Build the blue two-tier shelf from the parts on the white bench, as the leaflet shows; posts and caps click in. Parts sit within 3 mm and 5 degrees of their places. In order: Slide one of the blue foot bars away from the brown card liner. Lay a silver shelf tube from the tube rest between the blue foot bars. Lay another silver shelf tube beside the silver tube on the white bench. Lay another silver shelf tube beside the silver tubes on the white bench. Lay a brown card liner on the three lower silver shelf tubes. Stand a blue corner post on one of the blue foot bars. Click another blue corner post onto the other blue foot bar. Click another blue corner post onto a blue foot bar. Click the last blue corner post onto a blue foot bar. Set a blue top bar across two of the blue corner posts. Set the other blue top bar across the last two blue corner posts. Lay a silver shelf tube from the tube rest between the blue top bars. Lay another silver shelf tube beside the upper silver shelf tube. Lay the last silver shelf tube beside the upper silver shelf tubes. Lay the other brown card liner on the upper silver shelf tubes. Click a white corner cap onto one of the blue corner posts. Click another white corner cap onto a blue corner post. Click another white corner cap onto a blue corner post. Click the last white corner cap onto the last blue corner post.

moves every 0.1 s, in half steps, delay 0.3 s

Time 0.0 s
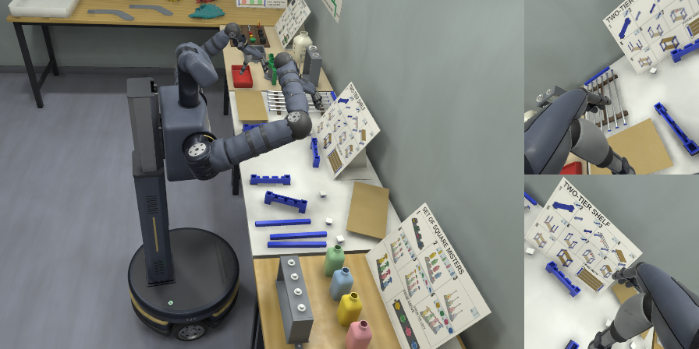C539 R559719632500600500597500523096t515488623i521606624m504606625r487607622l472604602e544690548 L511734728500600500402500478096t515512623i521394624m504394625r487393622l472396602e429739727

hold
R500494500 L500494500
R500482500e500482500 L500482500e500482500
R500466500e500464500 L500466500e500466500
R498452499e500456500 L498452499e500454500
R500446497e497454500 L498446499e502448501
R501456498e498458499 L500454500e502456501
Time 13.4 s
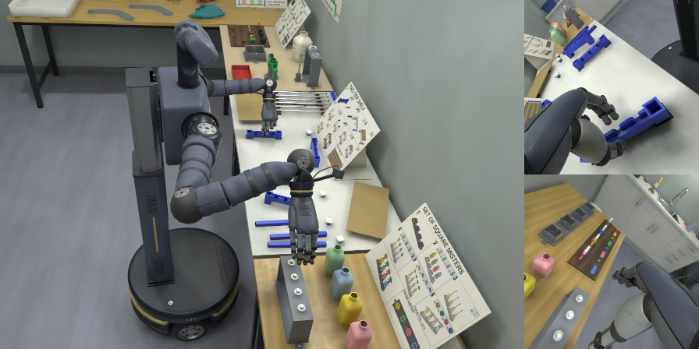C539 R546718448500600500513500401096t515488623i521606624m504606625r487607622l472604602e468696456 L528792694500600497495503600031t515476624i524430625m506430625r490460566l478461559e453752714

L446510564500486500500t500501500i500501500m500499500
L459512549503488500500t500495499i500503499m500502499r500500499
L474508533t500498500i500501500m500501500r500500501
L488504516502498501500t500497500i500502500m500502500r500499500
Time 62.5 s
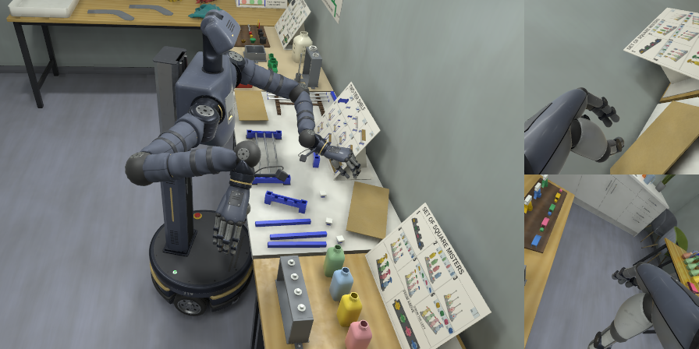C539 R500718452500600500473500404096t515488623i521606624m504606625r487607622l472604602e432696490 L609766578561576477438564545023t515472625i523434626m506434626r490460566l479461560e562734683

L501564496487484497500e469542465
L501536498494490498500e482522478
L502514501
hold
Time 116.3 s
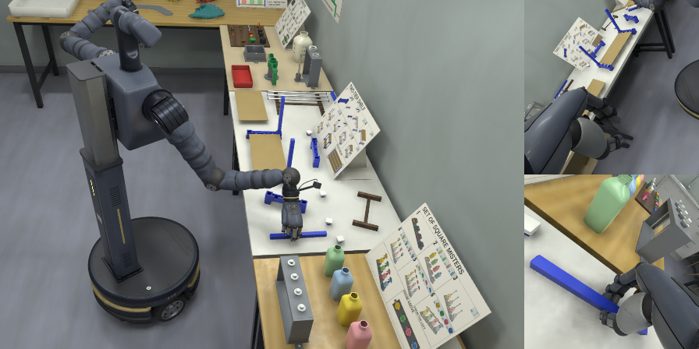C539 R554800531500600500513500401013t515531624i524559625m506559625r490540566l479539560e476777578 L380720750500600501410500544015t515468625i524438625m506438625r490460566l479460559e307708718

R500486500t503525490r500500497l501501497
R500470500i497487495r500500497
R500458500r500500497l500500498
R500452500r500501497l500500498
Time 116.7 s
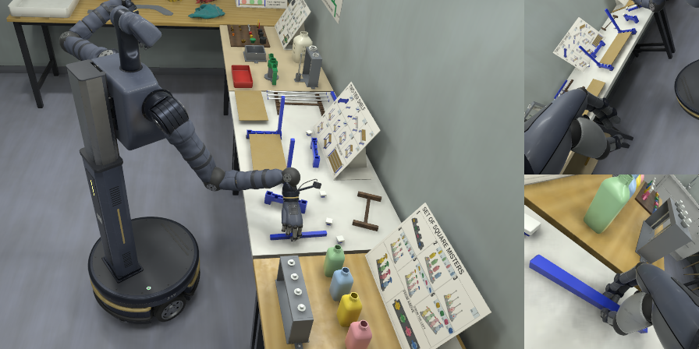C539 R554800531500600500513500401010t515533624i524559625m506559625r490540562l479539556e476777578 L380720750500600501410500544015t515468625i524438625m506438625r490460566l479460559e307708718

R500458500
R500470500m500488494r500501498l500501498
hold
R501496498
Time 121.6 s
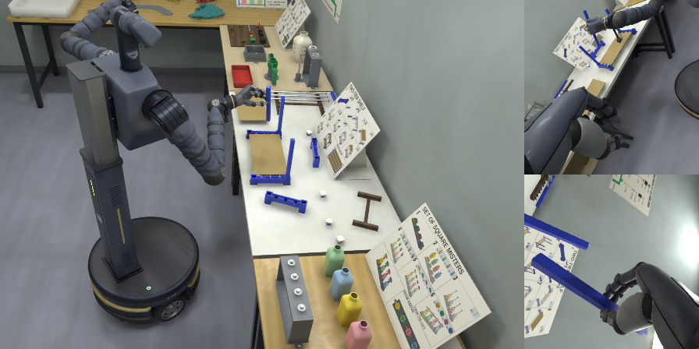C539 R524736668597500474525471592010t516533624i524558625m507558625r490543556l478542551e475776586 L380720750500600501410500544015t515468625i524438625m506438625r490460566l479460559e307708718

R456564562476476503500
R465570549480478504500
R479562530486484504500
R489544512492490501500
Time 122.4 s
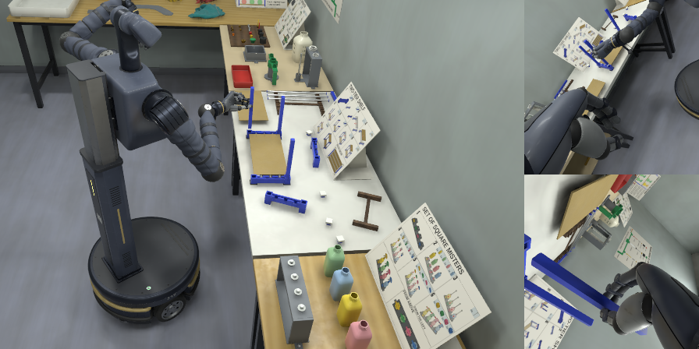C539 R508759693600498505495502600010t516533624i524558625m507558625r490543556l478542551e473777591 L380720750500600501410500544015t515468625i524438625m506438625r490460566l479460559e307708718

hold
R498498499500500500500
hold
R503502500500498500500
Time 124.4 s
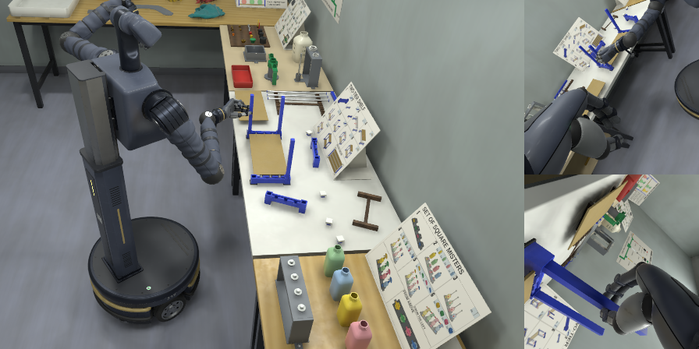C539 R508768693600500508492502600010t516533624i524558625m506558625r490543556l478542551e473777588 L380720750500600501410500544015t515468625i524438625m506438625r490460566l479460559e307708718

R501528498499500502500
R501528498
R501524498
hold
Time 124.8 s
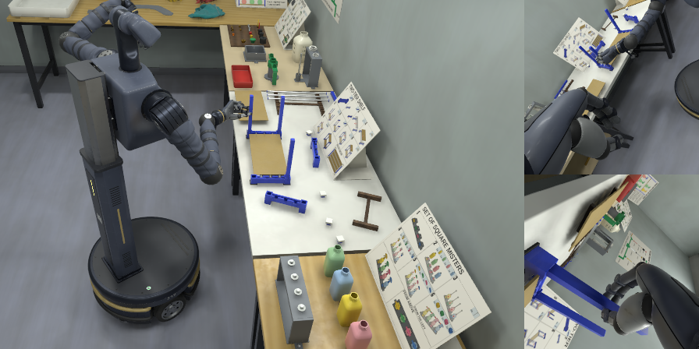C539 R508769694600498508492501600010t514533624i523558625m506558625r490543556l478542551e472777588 L379720749501600501410500544015t515468625i524438625m506438625r490460566l479460559e307708718

hold
Lt505499500i500495501m500499501
Lt528487496i502474501m500487505r500501507l500500501
Lt546469484i503448492m500454504r499493532l499500517
Lt544453468i502434477m499428489r495453553l492480540
Lt520446458i500450475m498433478r493408533l484438537
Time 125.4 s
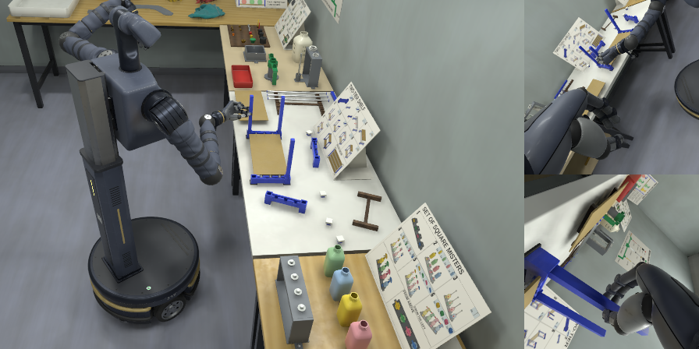C539 R508770694600498508492501600010t512533624i523558625m506558625r490543556l478542551e472778588 L379720749500600501410500544017t518468625i524435626m506437626r490460566l479460559e307708718

Lt497456463i499472480m498456475r494409501l481423511
Lt487473479i500488489l485441488
Lt494491493i501496496m500495495r500483488
Lt498504506i501506506m500524515r501506504l498495496
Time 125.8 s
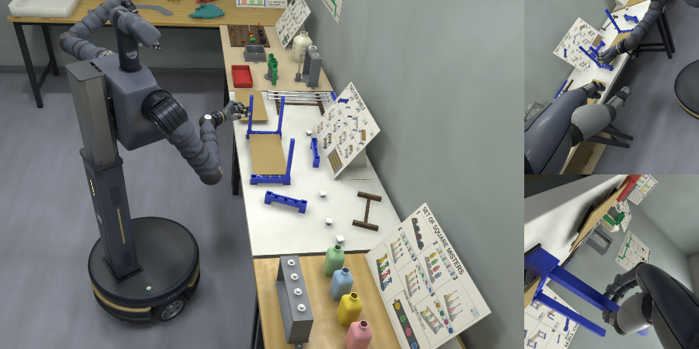C539 R508770694600498508492501600010t512533624i523558625m506558625r490543556l478542551e472778588 L379720749500600501410500544036t569414588i527365605m505361615r484393621l467422605e307708718

Lt493511514i502517515m500580516r503554518l503523513
Lt483517517i502522517m501605477r506595491l514566508
Lt474516513i501523515m501578441r506586451l520578474
Lt476509506r504545443l514554455
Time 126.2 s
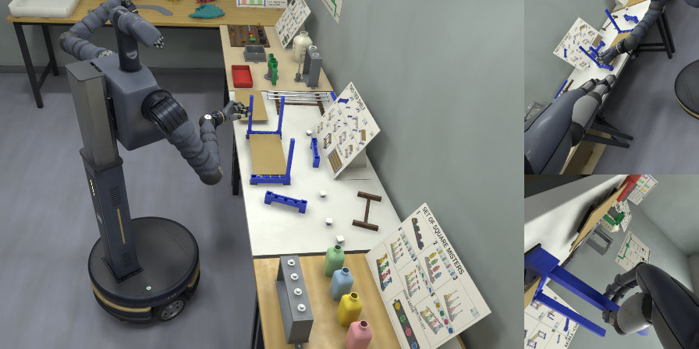C539 R508770694600498508492501600010t512533624i523558625m506558625r490543556l478542551e472778588 L379720749500600501410500544022t560401579i527362603m504365617r483367608l458382590e307708718

Lt486505501i500508504l508515461
Lt494506496i500504502m500500494l503500483
Lt502508498m500500498r500499494l501499493
R501516498 Lt500503499
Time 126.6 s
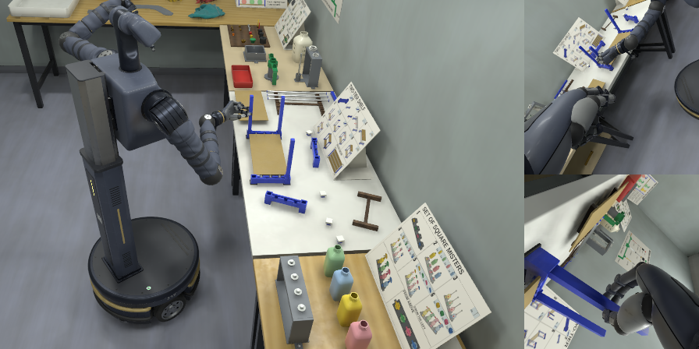C539 R508770694600498508492501600010t512533624i523558625m506558625r490543556l478542551e472778588 L379720749500600501410500544000t540414599i529386620m505460570r490464572l476463573e307708718

R501506498 Lt499503500r500500498
R501502498t503517494i499492497m500492496 Lr500500499
R501502498t499500500i500499500m500499500
Rt499499500i500501500m500501500
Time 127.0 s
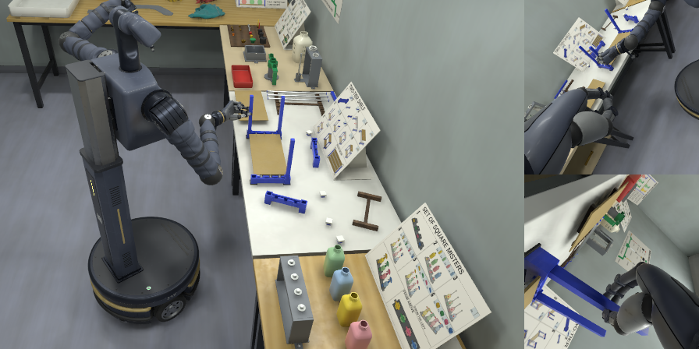C539 R508770694600498508492501600010t512533624i523558625m506558625r490543556l478542551e472778588 L379720749500600501410500544000t533420594i529390622m505460564r490462559l478462555e307708718

Rt499498500i500503500m500503500
Rt499497500i500504500m500504500
Rt501494500i500508500m500508500r500499502l500499501
Rt502495500r500500504l500500503
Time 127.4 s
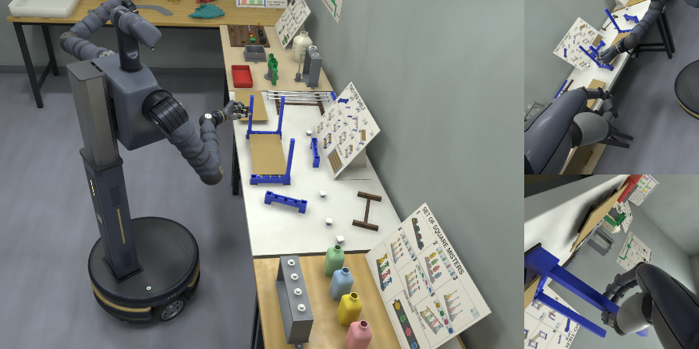C539 R508770693600499508492502600014t512531624i524560626m506560626r490543556l478542551e472778588 L380720750500600501410500544000t533422594i529390622m505460564r490463559l478463554e307708718

R500500500i500504500r500499505l500498505
Rt502500500r500497505l500499503
Rr500497504l501498504
R490500499r500498503
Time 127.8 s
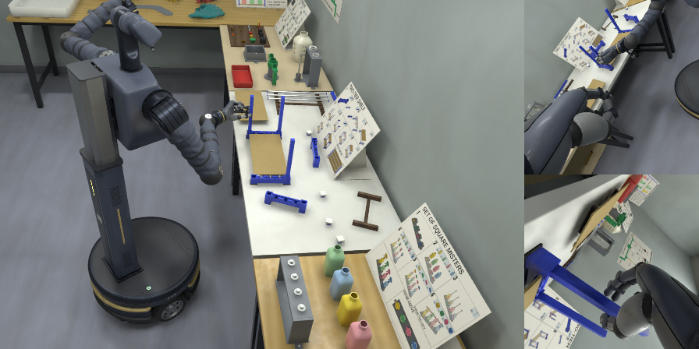C539 R508770693600499508492502600027t513525624i524567626m506567625r490543559l478541553e472778588 L380720750500600501410500544000t533422594i529390622m505460564r490463559l478463554e307708718

R470500498r500500502l501499503
R450498493499498502500r500500502
R441496488498494506500
R457492476498492511500l500500501
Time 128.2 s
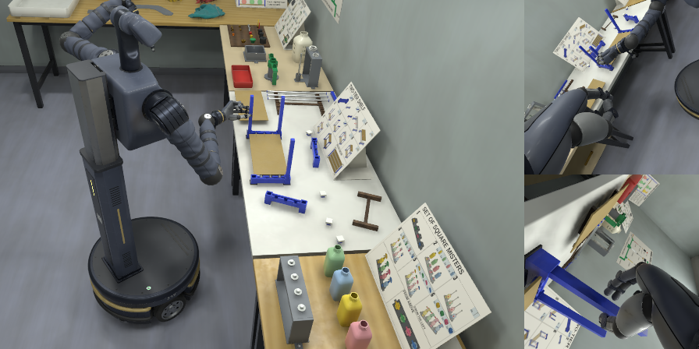C539 R506770693600499508492502600027t515526624i524568626m506568625r490540564l479539558e472778588 L380720750500600501410500544000t533422594i529390622m505460564r490463559l478463554e307708718

R489486461494490516500r500501501
R521478446493488520500e542488446
R540474437492484525500
R548470433489482528500
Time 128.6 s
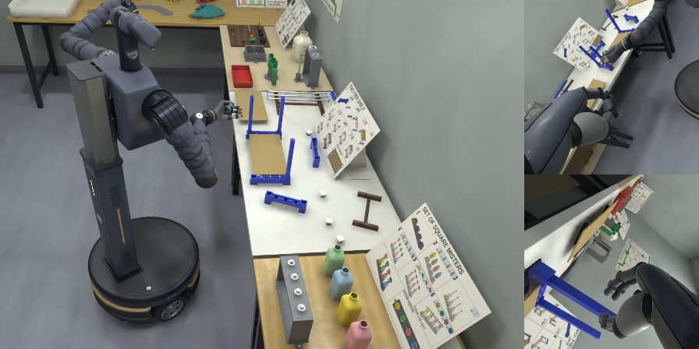C539 R496769690599506513487503599027t515526624i524568626m506568625r490540565l479539559e468780585 L379720750500600501410500544000t533422594i529390622m505460564r490463559l478463554e307708718

R548470433488484529500
R547470435488484529500
R544470435486486531500
R544470435485488532500
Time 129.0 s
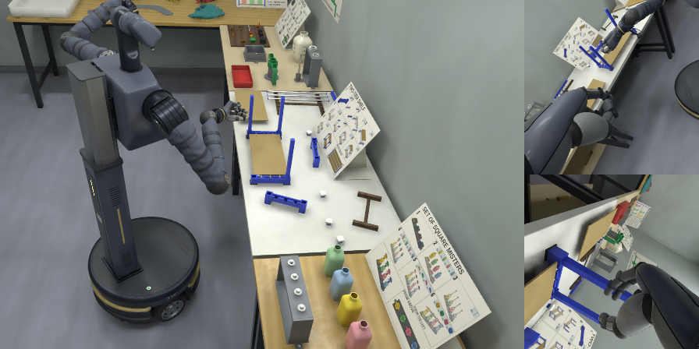C539 R505764676594526523474507596027t515526624i524568626m506568625r490540566l479539560e480775571 L380720749500600501410500544000t533422594i529390622m505460564r490463559l478463554e307708718

R543472434485488532500
R541470432485488532500
R540468431485490532500
R539468428482492532500
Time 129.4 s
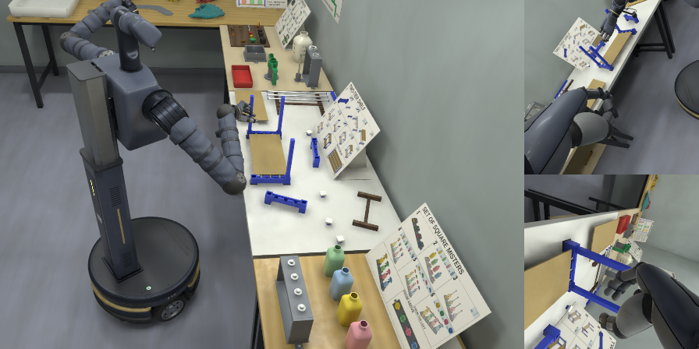C539 R514758662583548529462510592027t515526624i524568626m506568625r490540566l479539560e495761556 L380720750500600501410500544000t533422594i529390622m505460564r490463559l478463554e307708718

R539468425482494532500
R538468424484498534500
R537466421484500534500
R536464417484502534500
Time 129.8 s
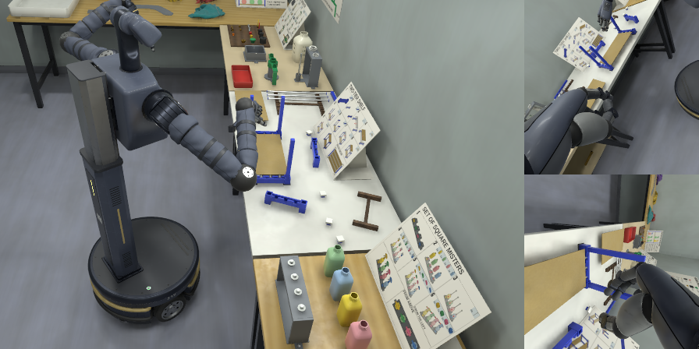C539 R522752646567569527452512587027t515526624i524568626m506568625r490540566l479539560e503742541 L380720750500600501410500544000t533422594i529390622m505460564r490463559l478463554e307708718

R533462414484504534500
R528462410485508532500
R524462406486510531500
R519464405486514531500
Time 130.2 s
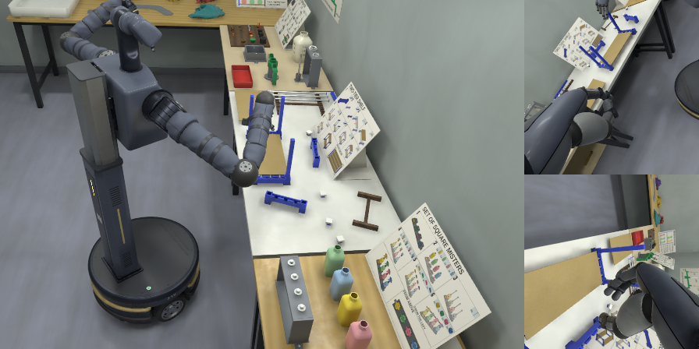C539 R529744628547586518450510586027t515526624i524568626m506568625r490540566l479539560e504727529 L380720750500600501410500544000t533422594i529390622m505460564r490463559l478463554e307708718

R515464404489516528500
R511464403492518527500
R505464403493518526500
R497462404496518523500e433382449
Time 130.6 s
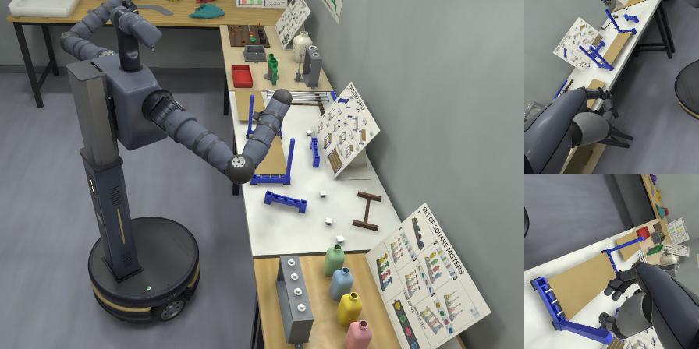C539 R533736607528596506455507589027t515526624i524568626m506568625r490540566l479539560e500716520 L380720750500600501410500544000t533422594i529390622m505460564r490463559l478463554e307708718

R488462404498520520500
R483462408500520518500
R476466412501516514500
R476472428502510510500
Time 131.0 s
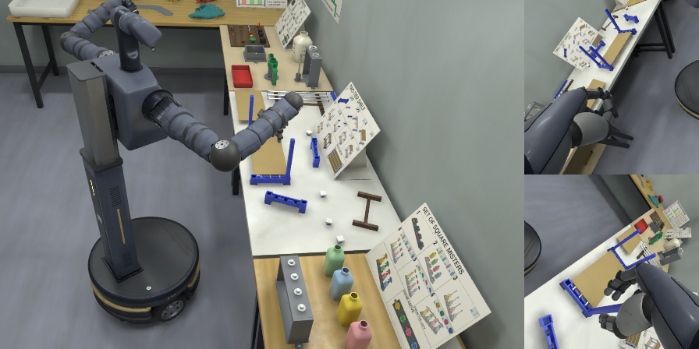C539 R533729588512599501465504593027t515526624i524568626m506568625r490540566l479539560e488695509 L380720749500600501410500544000t533422594i529390622m505460564r490463559l478463554e307708718

R478480449500504506500
R484490473
hold
hold
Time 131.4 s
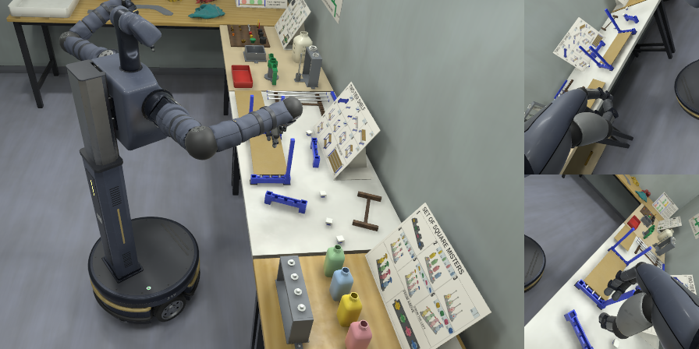C539 R528721569502600501476499597027t515526624i524568626m506568625r490540566l479539560e472680502 L380720749500600501410500544000t533422594i529390622m505460564r490463559l478463554e307708718

hold
R501500498
B501500497
B506500490
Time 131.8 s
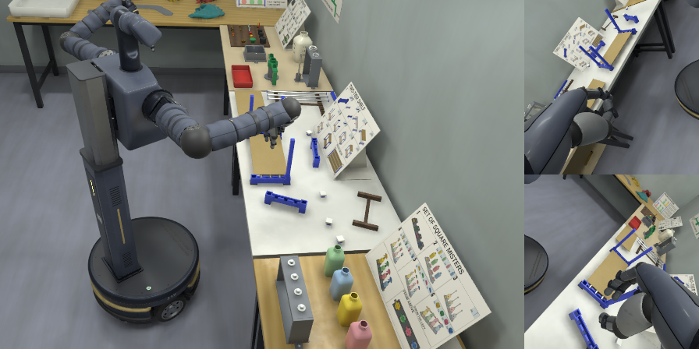C539 R526720566501600501476499597027t515526624i524568626m506568625r490540566l479539560e469678501 L380720750500600501410500544000t533422594i529390622m505460564r490463559l478463554e307708718

B512500479
L506502502 B519499468
R504502501 L509502502499500502500 B525499458
B530499451
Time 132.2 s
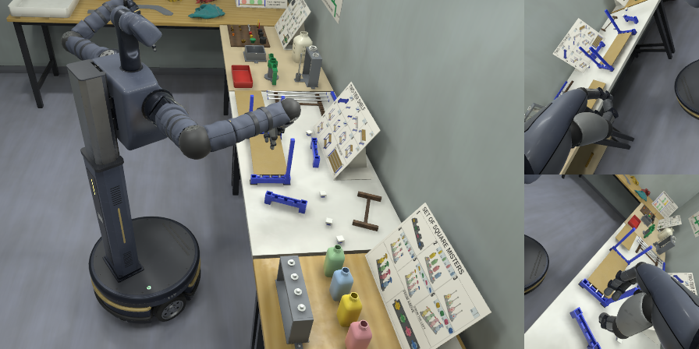C539 R526719564501600501477499597027t515526624i524568626m506568625r490540566l479539560e469678501 L382720750501600501411500545000t533422594i529390622m505460564r490463559l478463554e309708720

R501502498 B535498443
R500502497500502500500 B539498434
B542497430
B544497426
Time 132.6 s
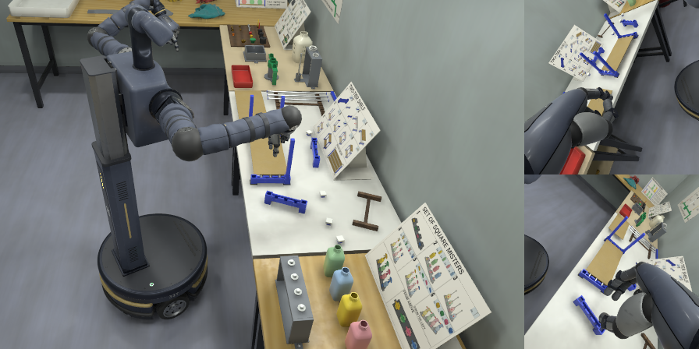C539 R529720552501600501492500600027t515526624i524568626m506568625r490540566l479539560e464678498 L413720757500600500418500558000t533422594i529390622m505460564r490463559l478463554e332708734

R501500498 B545497424
L501498498 B546497424
B546497423
B544497425
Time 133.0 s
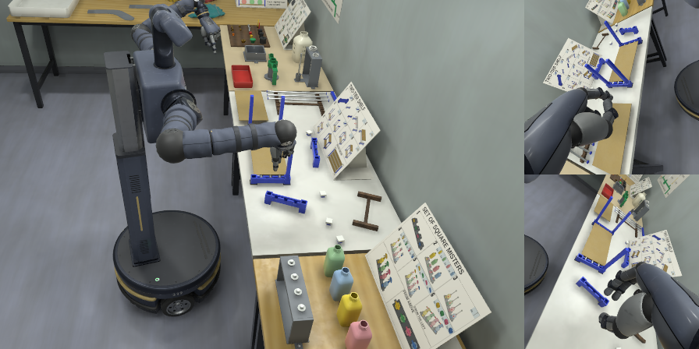C539 R529720533501600500515500599027t515526624i524568626m506568625r490540566l479539560e454678494 L462720758500600500433500574000t533422594i529390622m505460564r490463559l478463554e377708754

B542497429
B539497435
B535498442
B530498451
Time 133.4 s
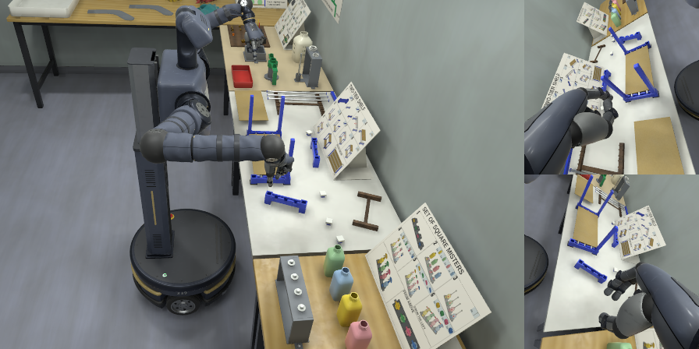C539 R525720513501600500537500593027t515526624i524568626m506568625r490540566l479539560e443678493 L512720747500600500452500588000t533422594i529390622m505460564r490463559l478463554e429708763

R499498502 B525498459
L496500502 B519499469
B513499481
R499500502 B507499490
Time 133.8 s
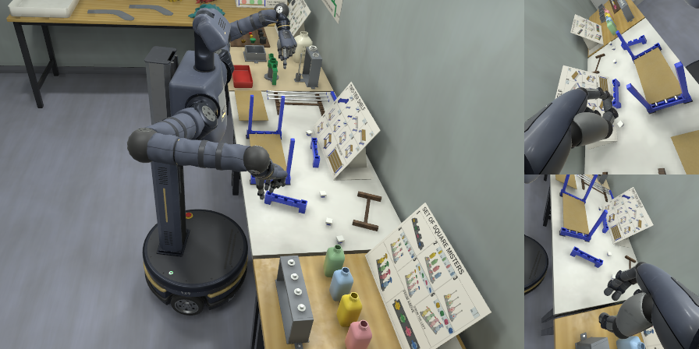C539 R519720498501600500553500585027t515526624i524568626m506568625r490540566l479539560e434678494 L547720732500600500468500595000t533422594i529390622m505460564r490463559l478463554e470708762

L495498503 B502499491
R499498502500498500500 B499499482
R497498500 B499499466
R497502497500500500500 L501500496 B500499451
